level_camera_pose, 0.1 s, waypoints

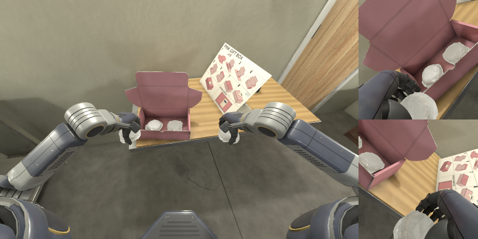R 194 450 318, 1 100 0, -18 0 98, 68, tips 15 5 124, 21 88 125, 4 88 126, -13 84 121, -27 85 109. L -187 452 318, 0 100 0, -17 0 -98, 68, tips 16 -6 124, 21 -89 126, 4 -90 125, -13 -86 122, -28 -86 109. Base. Head 0 49. Camera 1366, 0 75 66, 100 0 0
R548612330501600500482500598068t500500500i500500500m500500500r500500500l500500500 L453613330500600500483500402068t500500500i500500500m500500500r500500500l500500500 B500500500 E500500

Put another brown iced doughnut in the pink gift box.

R549613330500600500481500598065t500503500m500499500 L454613330500600500482500402065t499498500r500501500 B494555492 E503500
